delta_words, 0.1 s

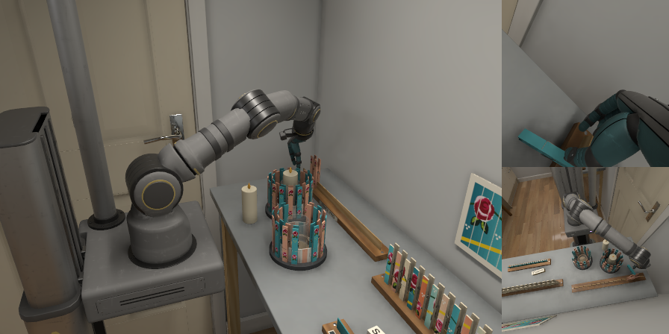R 136 547 1175, 10 99 -13, -23 15 96, 15, tips 13 20 104, 13 58 106, 5 36 62. Base. Camera 634, -1 43 90, 100 2 0

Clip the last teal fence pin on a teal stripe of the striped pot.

R right 5 down 27 near 9 tipnear 2 tipright 1 close 1t500500501i500500500m500500499 B500500500
